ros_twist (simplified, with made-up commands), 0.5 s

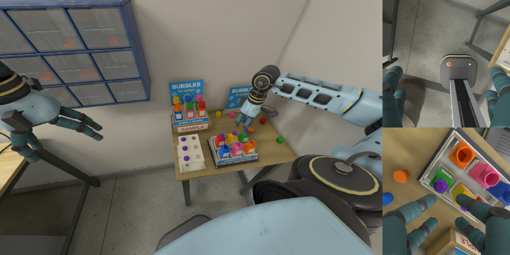R 361 -428 147, 1 1 -100, -36 93 0, 25, tips 19 -20 131, 19 20 131, -19 20 131, -19 -20 131. L 422 152 316, 0 0 -100, 0 -100 0, 112, tips 19 66 131, 19 -66 131, -19 -66 131, -19 66 131. Base. Camera 122 -37 576, 58 -30 -76, -46 -89 0

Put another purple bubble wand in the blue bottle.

right_twist: {linear: {x: 0.042, y: 0.222, z: -0.017}, angular: {x: -0.01, y: 0.00, z: 0.33}}
right_gripper: {position: 0.025}
right_thumb: {thumb_x: 0.000, thumb_y: 0.000, thumb_z: 0.000}
right_index: {index_x: 0.000, index_y: 0.000, index_z: 0.000}
right_middle: {middle_x: 0.000, middle_y: 0.000, middle_z: 0.000}
right_ring: {ring_x: 0.000, ring_y: 0.000, ring_z: 0.000}
left_twist: {linear: {x: 0.001, y: 0.000, z: 0.000}, angular: {x: 0.00, y: 0.00, z: 0.00}}
left_gripper: {position: 0.112}
left_thumb: {thumb_x: 0.000, thumb_y: 0.000, thumb_z: 0.000}
left_index: {index_x: 0.000, index_y: 0.000, index_z: 0.000}
left_middle: {middle_x: 0.000, middle_y: 0.000, middle_z: 0.000}
left_ring: {ring_x: 0.000, ring_y: 0.000, ring_z: 0.000}
cmd_vel: {linear: {x: 0.000, y: 0.000}, angular: {z: 0.000}}
